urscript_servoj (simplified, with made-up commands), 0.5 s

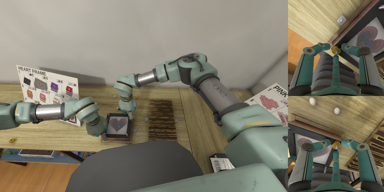R joints 84 9 -111 87 -118 80 -11, 477 9 71, 0 1 -100, -36 -93 0, 34, tips 0 -25 147, 22 12 147, -22 13 147. L joints 75 39 -103 122 -140 93 28, 380 160 68, 0 0 -100, 86 -50 0, 34, tips 0 25 147, 22 -13 146, -22 -13 147. Torso joints 387. Base. Camera 103 -12 668, 63 -11 -77, -17 -98 0
right: servoj([1.4723, 0.1484, -1.9337, 1.5262, -2.0575, 1.4008, -0.1927])
right: rq_move(194)
right: set_thumb([0.000, -0.025, 0.147])
right: set_index([0.022, 0.012, 0.147])
right: set_middle([-0.022, 0.013, 0.147])
left: servoj([1.3093, 0.6840, -1.7956, 2.1250, -2.4489, 1.6270, 0.4935])
left: rq_move(194)
left: set_thumb([0.000, 0.025, 0.147])
left: set_index([0.022, -0.013, 0.146])
left: set_middle([-0.022, -0.013, 0.147])
set_torso([0.387])
set_base([0.000, 0.000, 0.0000])

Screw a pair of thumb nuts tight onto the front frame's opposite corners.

right: servoj([1.5640, 0.1009, -2.0781, 1.5190, -1.8973, 1.2541, -1.4843])
right: rq_move(193)
right: set_index([0.022, 0.013, 0.147])
left: servoj([1.0709, 0.7005, -1.4832, 2.1211, -2.6304, 1.9021, 1.6553])
left: set_thumb([0.000, 0.024, 0.147])
left: set_index([0.021, -0.013, 0.146])
set_base([0.000, 0.000, -0.0001])
